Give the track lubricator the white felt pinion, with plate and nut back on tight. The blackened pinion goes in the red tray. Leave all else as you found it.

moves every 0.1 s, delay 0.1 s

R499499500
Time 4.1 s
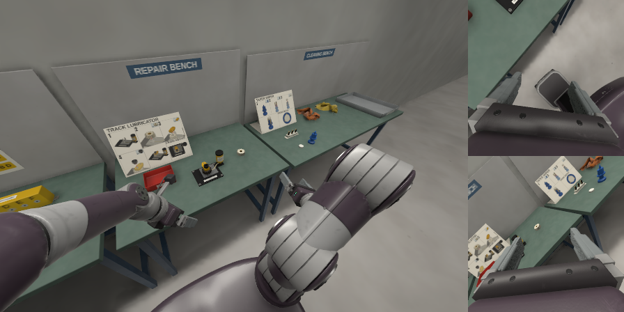C541 R562629360488526596591542500094e555548293 L457629317524592532587495451094e446535243

L499500500 B503502501
L499499499 B511507503
B522514506
B533521508
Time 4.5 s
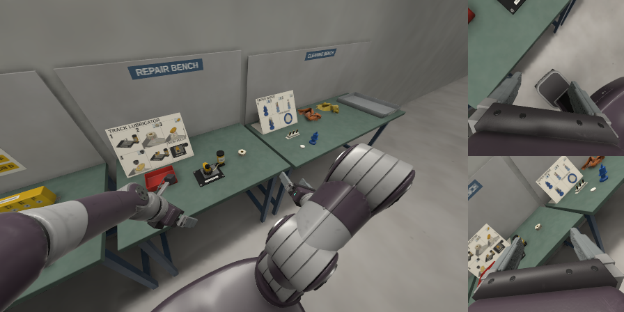C541 R561629361488525596591542501094e552548294 L457628317523592532587495451094e444535244

B541527510
R496500502 B547532512
B551534514
B552534514
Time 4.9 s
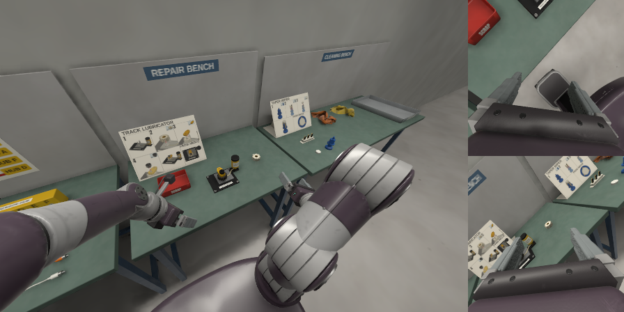C541 R562629360488526596591542501094e554548293 L457628317524592532587495451094e446535243

B551533513
B546531512
B540526511
B531520508
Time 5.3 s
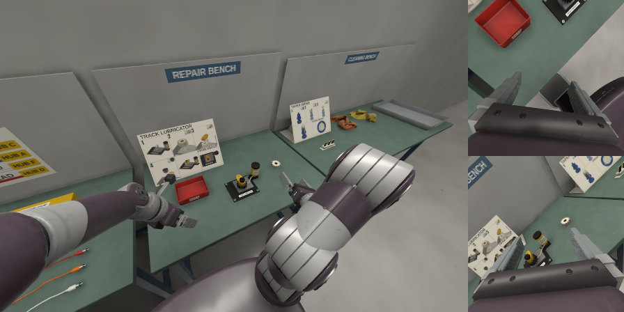C542 R562630360488526596591542500094e558548290 L458629316524592532587494451094e449535241

B521514505
B510507503
hold
hold
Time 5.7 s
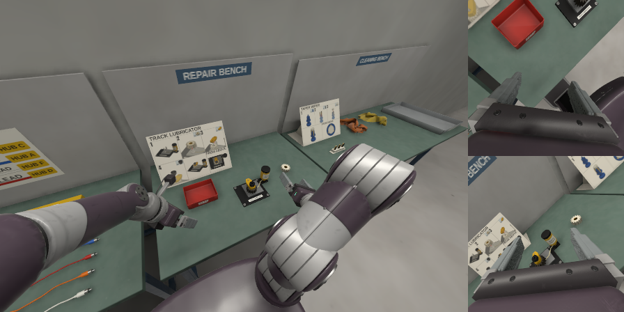C542 R563629359488526596591541500094e556548292 L458629316524592532587494450094e447535242

hold
hold
hold
hold
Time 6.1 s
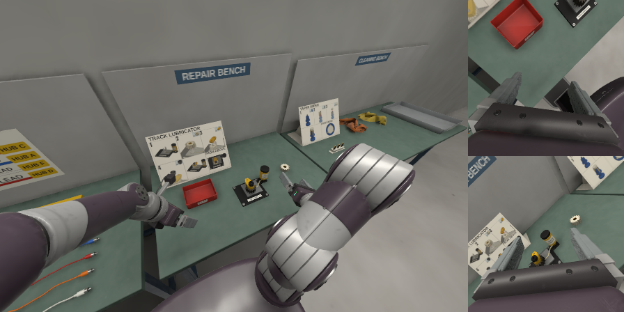C541 R562629360488526596591542500094e554548293 L457628317524592532587495451094e446535243

R500499499
hold
hold
hold
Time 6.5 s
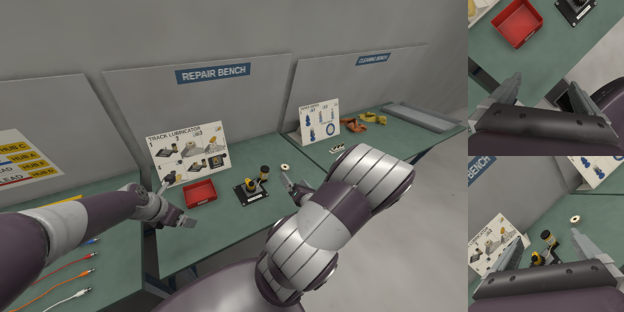C541 R562629360488526596591542500094e555548293 L457628317524592532587495451094e446535243

R499500500
R500501501499501502500
R502503502497502506500
R503506504495503509500
R504508506493505512500
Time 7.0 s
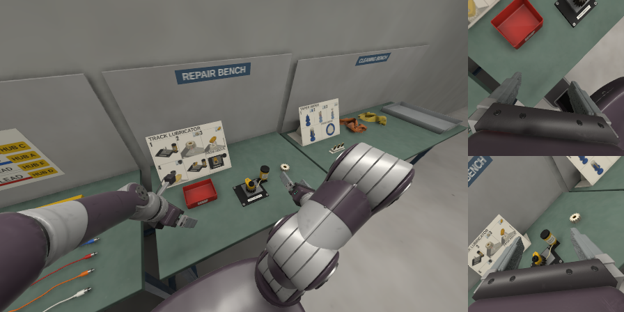C541 R563631361488528595588547497094e555548293 L458628317524592532587495451094e446535243

R504510508492507516500
R505512509490509519500
R506513510489511521500e498500507
R507514512488513523500e497500508
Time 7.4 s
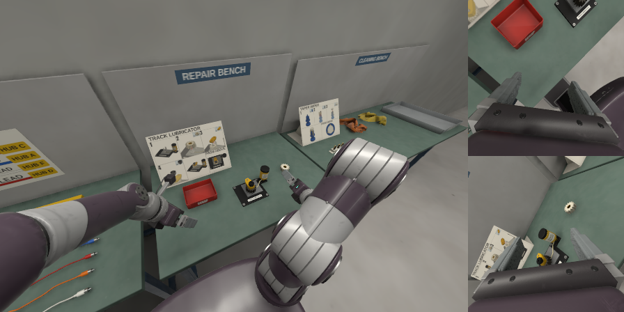C541 R565636365490538592572566480094e555548297 L457628317524592532587495451094e446535243

R507515513487516525500e497500509
R507516513486519527500e497500511
R506516514486522529500e495500511
R505516514487525530500
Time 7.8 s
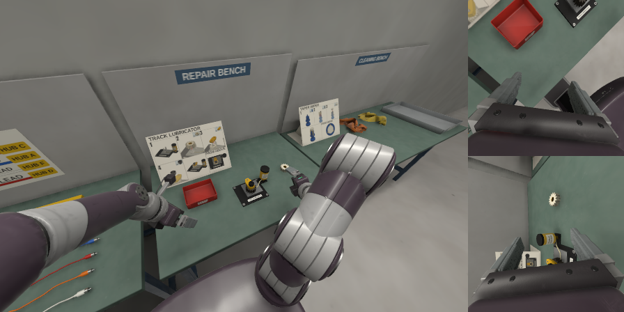C541 R569644372495555583527581448094e554549302 L457629317524592532587495451094e446535243

R503515514487528530500
R501514514487531530500
R499513514488534530500
R496512514489537530500
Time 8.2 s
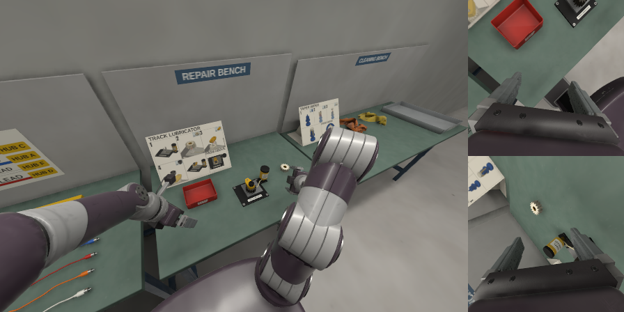C541 R570650377502568573472570435094e553549308 L457628317524592532587495451094e446535243

R493511513490539529500
R490510511491540528500e488502514
R487509510492541526500e488504514
R484508508492542524500e487504513
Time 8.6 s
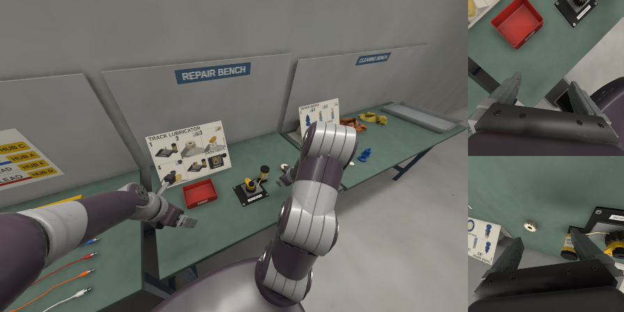C541 R567656383509581558415537461094e549549315 L457628317524592532587495451094e446535242

R481506506493542523500
R479504505494544521500
R477502503493546519500
R474498500493546518500e485503509
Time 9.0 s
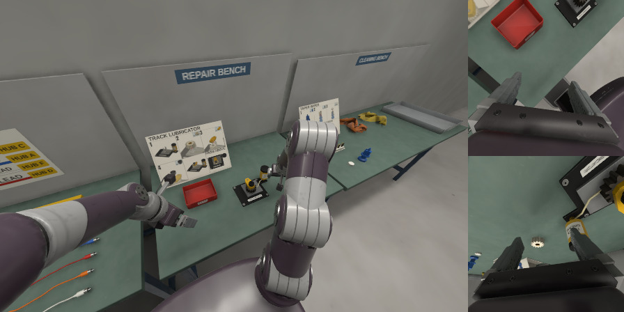C541 R559658386514591540403505522094e543551320 L457628317524592532587495451094e446535242

R469496498493545517500e486501509
R466495497493542515500e486502507
R464495495492538514500e487503505
R464493493492534513500e489502504
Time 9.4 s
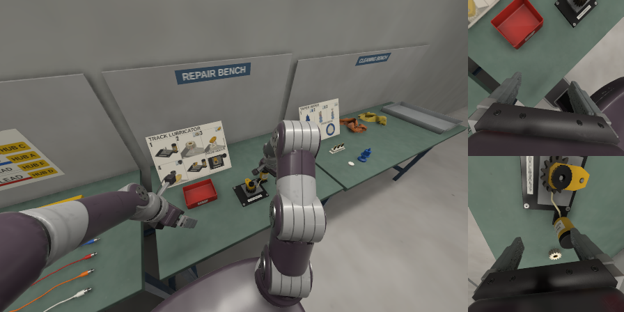C541 R545657385512597520438491578094e536552323 L458629316524592532587495451094e446535243

R466493492493530511500e490502504
R469493493493525509500e491501504
R473493493494520507500
R478494493495516505500
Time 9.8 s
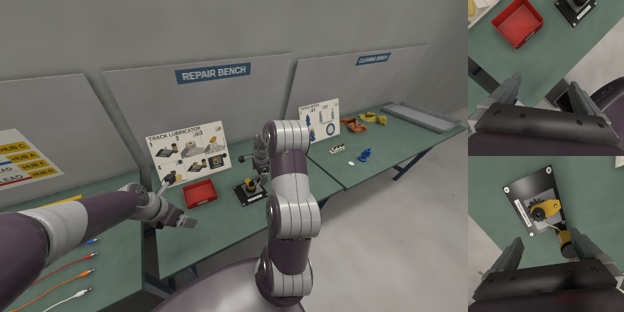C541 R531654382504600506478495597094e531553325 L458629317524592532587495451094e446535243

R484496495496511504500
R491497497497506503500
R496498498
R499499498500501501500
